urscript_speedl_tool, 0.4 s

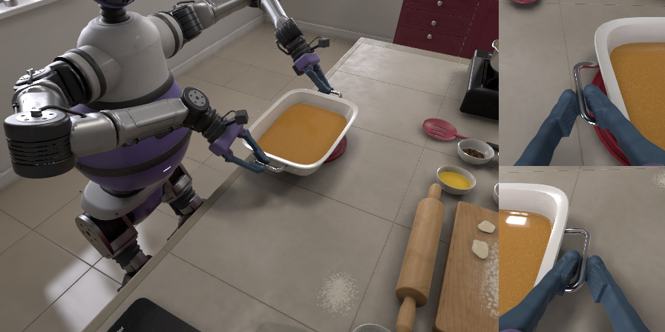R 26 581 689, 76 61 -21, -49 33 -81, 7. L 233 581 1037, 55 61 -57, -48 -32 -81, 7. Camera 675, 0 65 76, 100 0 0

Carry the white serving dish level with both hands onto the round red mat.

speedl(in_tool([-0.070, -0.099, 0.037, 0.00, 0.00, 0.00]), a=5) # right
rq_move(255) # right
speedl(in_tool([-0.012, -0.124, -0.013, 0.00, 0.00, 0.00]), a=5) # left
rq_move(254) # left
